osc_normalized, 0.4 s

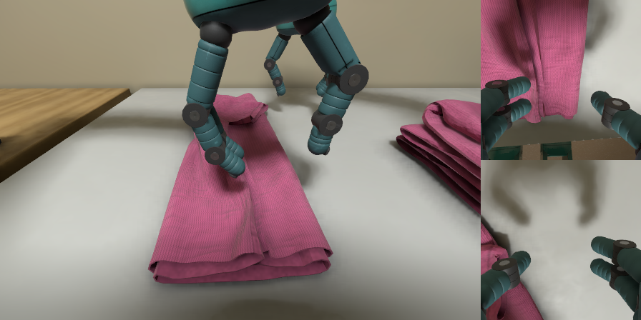R 580 -114 61, 5 -13 -99, -23 -97 12, 56, tips 0 -37 146, 12 36 147, -12 36 147. L 338 -30 73, -6 -17 -98, 5 -98 17, 55, tips 0 37 145, 12 -36 146, -12 -36 147. Base. Head 0 34. Camera 188 0 160, 83 0 -56, 0 -100 0

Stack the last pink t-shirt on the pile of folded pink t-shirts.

[0.045, 0.044, 0.058, 0.042, 0.019, 0.288, 0.11, 0.000, 0.000, 0.000, 0.000, 0.000, 0.000, 0.000, 0.000, 0.000, 0.170, 0.114, 0.061, -0.016, 0.042, 0.307, 0.11, 0.000, 0.000, 0.000, 0.000, 0.000, 0.000, 0.000, 0.000, 0.000, 0.000, 0.000, 0.000, 0.000, 0.000]
